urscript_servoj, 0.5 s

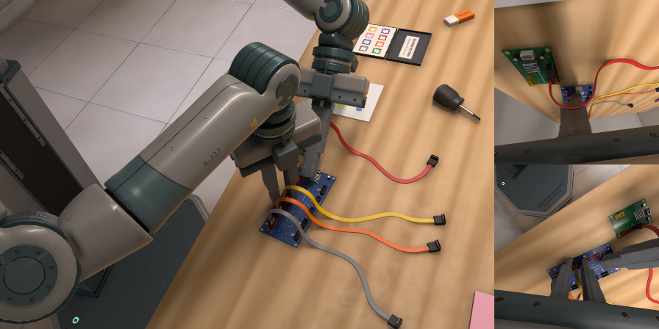R joints 40 16 -63 92 42 -97 109, 531 -41 26, 0 0 -100, 75 67 0, 19. L joints 33 24 -51 77 86 -63 -73, 564 14 27, -8 -75 -66, 99 -11 1, 0. Torso joints 886. Camera 693 -451 683, -29 55 -79, 95 28 -15
servoj([0.6928, 0.2713, -1.1079, 1.6025, 0.7336, -1.6956, 1.9104]) # right
rq_move(218) # right
servoj([0.5797, 0.4190, -0.8962, 1.3432, 1.5008, -1.1012, -1.2749]) # left
rq_move(255) # left
set_torso([0.886])

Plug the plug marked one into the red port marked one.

servoj([0.7517, 0.2868, -1.0895, 1.7296, 0.8105, -1.8204, 1.9888]) # right
rq_move(134) # right
servoj([0.6121, 0.4925, -0.9017, 1.4873, 1.4905, -1.1360, -1.1465]) # left
rq_move(175) # left
